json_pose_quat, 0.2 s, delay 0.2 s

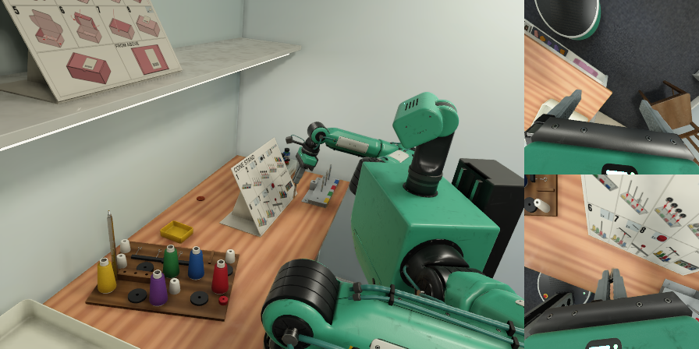R 242 -557 219, 29 2 -96, 8 -100 0, 7. L 432 488 385, 0 0 -100, 0 100 0, 110. Base. Camera 516 779 881, -9 -90 -43, -99 6 8
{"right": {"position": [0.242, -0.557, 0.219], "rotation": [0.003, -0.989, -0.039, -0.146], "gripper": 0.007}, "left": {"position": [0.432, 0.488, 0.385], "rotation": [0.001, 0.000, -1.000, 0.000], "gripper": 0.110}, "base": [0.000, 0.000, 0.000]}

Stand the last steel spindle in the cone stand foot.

{"right": {"position": [0.169, -0.631, 0.223], "rotation": [0.004, -0.988, -0.059, -0.144], "gripper": 0.000}}
